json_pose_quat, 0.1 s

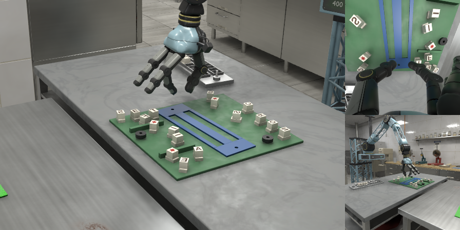R 757 -216 105, 11 -2 -99, 96 -27 11, 30, tips 0 -28 176, 30 124 157, 0 25 178, -30 125 157. Camera 1883 733 702, -68 -60 -42, -66 75 2
{"arm": {"position": [0.757, -0.216, 0.105], "rotation": [0.042, 0.797, 0.601, 0.035], "gripper": 0.030, "thumb": [0.000, -0.028, 0.176], "index": [0.030, 0.124, 0.157], "middle": [0.000, 0.025, 0.178], "ring": [-0.030, 0.125, 0.157]}}

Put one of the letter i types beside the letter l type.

{"arm": {"position": [0.809, -0.177, 0.105], "rotation": [0.045, 0.792, 0.608, 0.037], "gripper": 0.029, "thumb": [0.000, -0.027, 0.176], "ring": [-0.030, 0.124, 0.157]}}
